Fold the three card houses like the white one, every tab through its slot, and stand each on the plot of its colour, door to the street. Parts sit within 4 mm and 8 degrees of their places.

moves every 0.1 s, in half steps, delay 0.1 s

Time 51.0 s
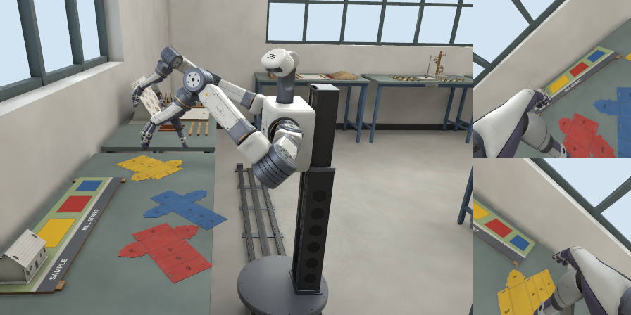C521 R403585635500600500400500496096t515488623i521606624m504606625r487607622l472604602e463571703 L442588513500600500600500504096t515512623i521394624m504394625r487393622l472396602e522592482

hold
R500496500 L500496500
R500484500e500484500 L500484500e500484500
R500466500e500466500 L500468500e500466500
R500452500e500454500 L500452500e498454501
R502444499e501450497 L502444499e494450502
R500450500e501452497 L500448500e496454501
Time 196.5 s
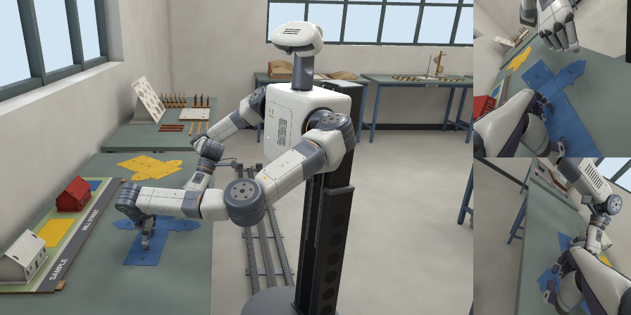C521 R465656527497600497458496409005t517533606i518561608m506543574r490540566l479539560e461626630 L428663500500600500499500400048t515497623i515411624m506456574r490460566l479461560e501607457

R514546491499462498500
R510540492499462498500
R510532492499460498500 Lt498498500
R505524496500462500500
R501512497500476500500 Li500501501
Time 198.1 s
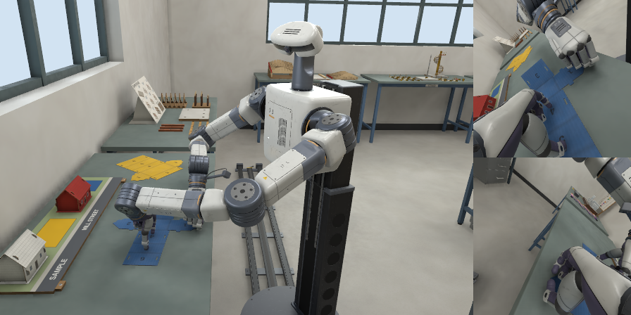C521 R466668525499600496498496400004t518533606i518561607m506543574r490540566l479539560e458622633 L428663500500600500499500400048t515496623i515410624m506456574r490460566l479461560e501607456

R485504499i500500501
R487496500t497499502
R487488500
R487474498t496500501 Li501502500
R484462497
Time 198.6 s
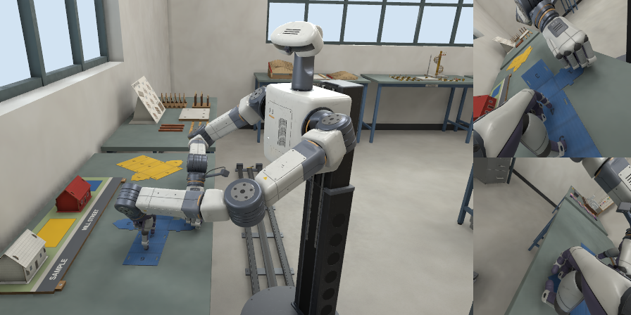C521 R464666525500600496498496400006t520531608i518561608m506543574r490540566l479539560e458621633 L428663500500600500499500400048t515496623i515410624m506456574r490460566l479461560e501607456

R476454498t495502499
R470450498t495503498 Lt498498500
R459448498
R453450498t494504498
R442456499t494504498
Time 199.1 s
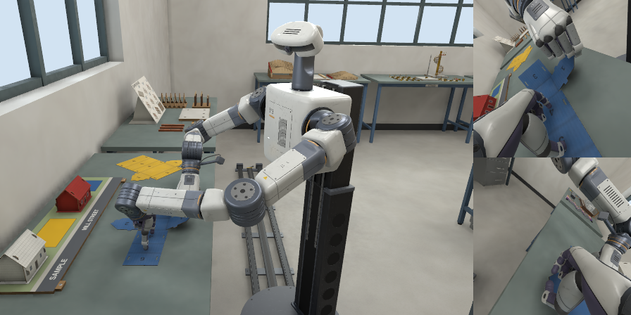C521 R459653525499600496498496400006t519531607i518561608m506543574r490540566l479539560e454616633 L428663500499600500499500400048t514496623i514411624m506456574r490460566l479461560e501607457

R434462498
R425472499 Li502502501
R421482498
R418496497t495503500 Li502501501
R416508498501500497500i500499499e488484491
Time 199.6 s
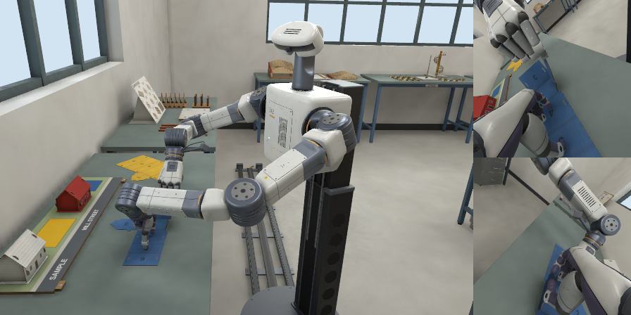C521 R444643525499600495498495400004t516533604i518562608m506543574r490540566l479539560e450609632 L428663500499600500499500400048t513497623i515412624m506456574r490460566l479461560e501607457

R419520499 Lt500497500
R423528500t501500503 Li502500500
R434532498
R444534497t503499504 Lt499496500
R451534498t504498502
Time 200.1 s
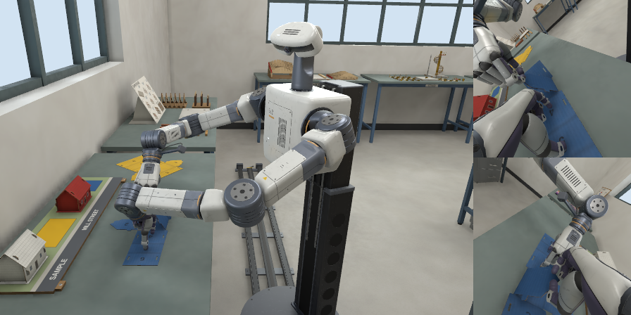C521 R426646526500600496498496400002t513535605i518561608m506543574r490540566l479539560e448607629 L428663500500600500499500400048t514496623i516411624m506456574r490460566l479461560e501607456

R456534501
R460540501
R461542499
R449544499
R434542500 Lt499497501i501501501
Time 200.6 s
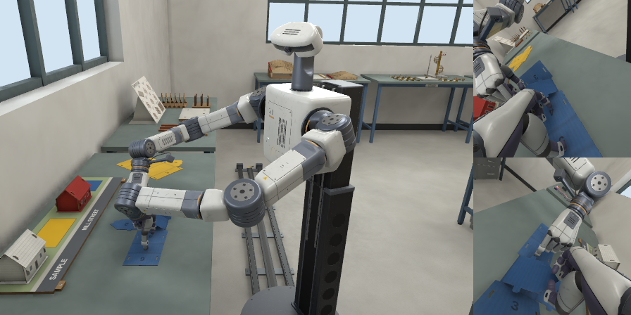C521 R415656526500600496498496400004t517533607i518561608m506543574r490540566l479539560e448610626 L428663500500600500499500400047t514496623i516411624m506456574r490460566l479461560e501607456

R423528500
R418514502
R413504501
R415504500 Lt499496500
R426514501 Li500499500
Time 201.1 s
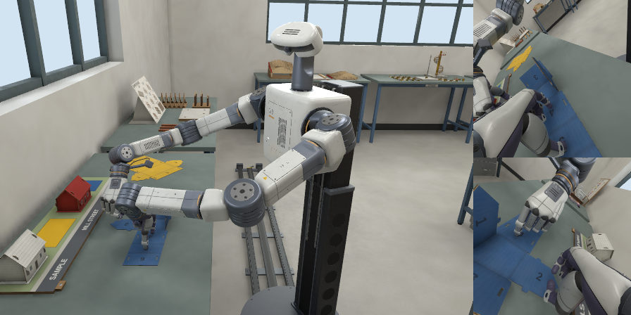C521 R396660526500600496498496400004t517533607i518561608m506543574r490540566l479539560e446610615 L428663500500600500499500400047t514497624i516412624m506456574r490460566l479461560e501607456

R437524501
R460532500 Lt499496500
R478532499
R491524499
hold
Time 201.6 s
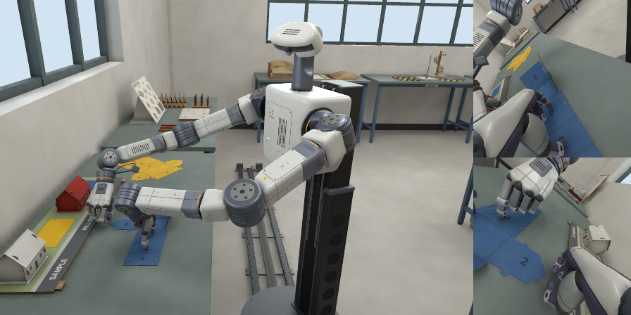C521 R385666526500600496498496400004t517533607i518561608m506543574r490540566l479539560e445609603 L428663500500600500499500400047t514496624i515411624m506456574r490460566l479461560e501607456

Lt499495500
hold
Lt500495500
R499508496500498500500 Lt500494500i500499500
R503516490500494500500
R509516488500494500500
R512510492 Lt500494501
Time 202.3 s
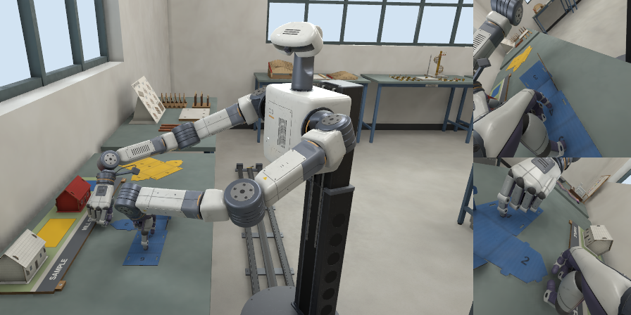C521 R385667526500600496499496400004t517533607i518561608m506543574r490540566l479539560e445610601 L428663500500600500499500400047t514496623i515411624m506456574r490460566l479461560e501607456

R512508498t501499500 Lt500494501
R509506501 Lt500493501
R507506502t501499500e498498511 Li501500501
R504506501
R504500499 Lt500493500
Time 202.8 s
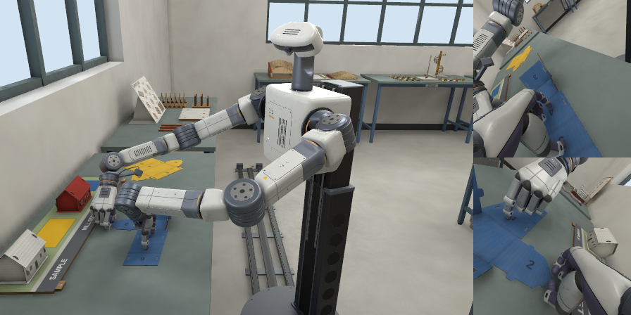C521 R388668525499600496501496400004t516533606i518561607m506543574r490540566l479539560e446611603 L428663500500600500499500400047t514495624i515410624m506456574r490460566l479461560e501607456

R504492499t502499501
R506480498
R508470497t503500500 Lt500493500i499501500
R511460496t504500500
R518454496
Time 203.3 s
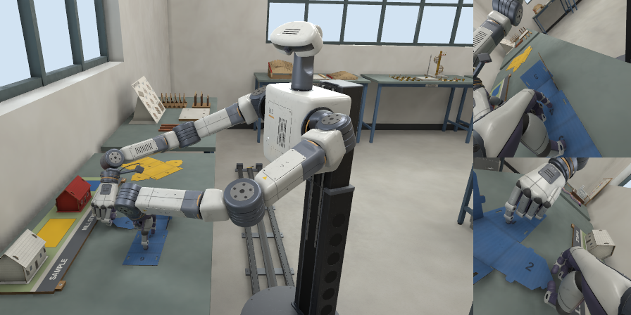C521 R389665525499600496501496400005t516532607i518561607m506543574r490540566l479539560e445609606 L428663500500600500499500400047t514495624i516410625m506456574r490460566l479461560e501607456

R528450496
R537450497t505501499 Lt501492500
R547454496 Li498501500
R556462497501498497500t506501500 Lt501491500
R563470497e501488540 Li498502500
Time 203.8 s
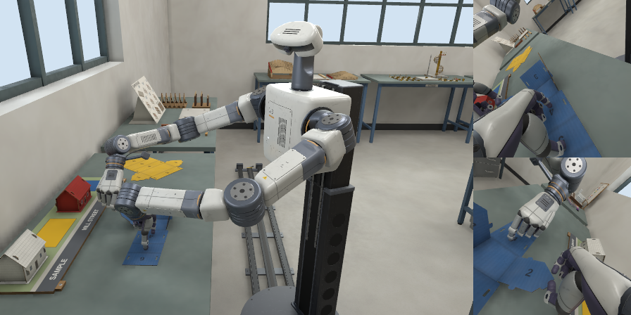C521 R397650525499600496501496400004t516533606i518561607m506543574r490540566l479539560e444606614 L428663500500600500498500400047t514495623i516410624m506456574r490460566l479461560e501607457

R566480496
R571490496
R570494499t502499501 Lt502490500
R570500500t498500500
R568510501t497500500 Li499503500
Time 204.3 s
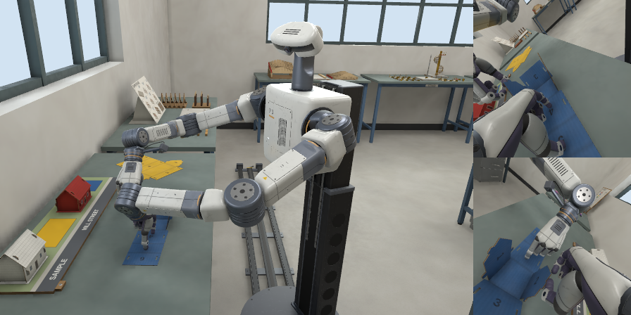C521 R414644525500600496502496400004t521533606i518561607m506543574r490540566l479539560e445605624 L428663500500600500498500400046t513495623i515410624m506456574r490460566l479461560e501607456

R564518501t497500500
R557524499t498500500 Li500503500
R551530499
R544538499
R530522500
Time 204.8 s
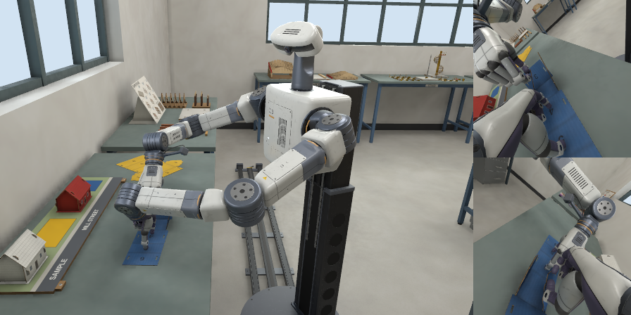C521 R431648525500600496502496400004t518533606i518561607m506543574r490540566l479539560e449608630 L428663500500600500498500400046t514494623i514411624m506456574r490460566l479461560e501607457

R513488500 Li501502501
R496452499
R485430499499500498500
R463434498499500492500
R435456498501500485500
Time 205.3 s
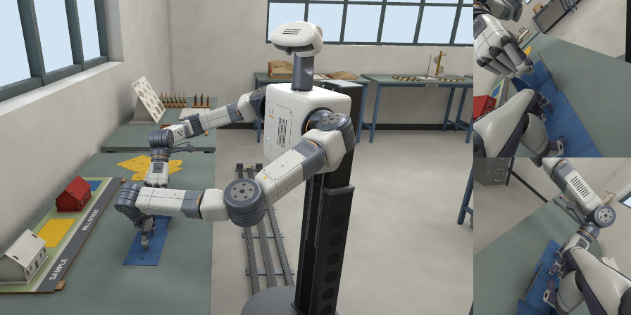C521 R434642525500600496502496400004t518533606i518561607m506543574r490540566l479539560e448606630 L428663500500600500499500400044t514493623i514411624m506456574r490460566l479461560e501607457

R415480499502500480500
R406496497501500478500e483486457 Li502501500
R408504497499500479500
R416514498502500480500
R432518499502500480500 Li501501501
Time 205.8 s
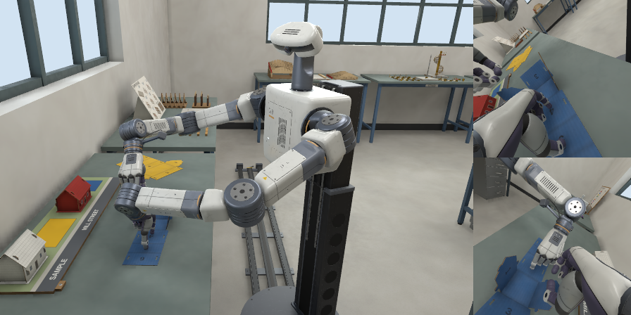C521 R416636525516599496501496400004t518533606i518561607m506543574r490540566l479539560e444602621 L428663500500600500499500400044t515493623i515411624m506456574r490460566l479461560e501607456

R446518498502502480500
R466514499501502485500
R483510500499500492500
Li501501500
hold
